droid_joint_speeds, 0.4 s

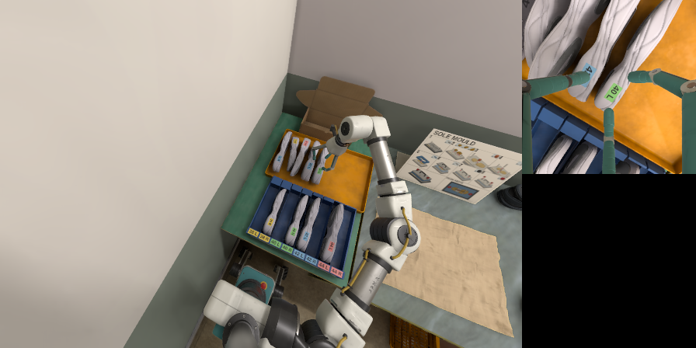R joints 110 22 -81 54 -89 97 -60, 751 -72 145, 8 11 -99, 5 -99 -11, 58, tips 0 -36 199, 30 17 200, -31 17 199. Torso joints 188. Base. Camera 229 20 903, 40 18 -90, 41 -91 -1

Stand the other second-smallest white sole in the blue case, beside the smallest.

[-0.01, -0.18, -0.02, -0.52, -0.05, -0.07, -0.36, 0.67, 0.000, 0.000, 0.000, 0.000, 0.000, 0.000, 0.000, 0.000, 0.000, 0.000, 0.000, 0.000, 0.000]
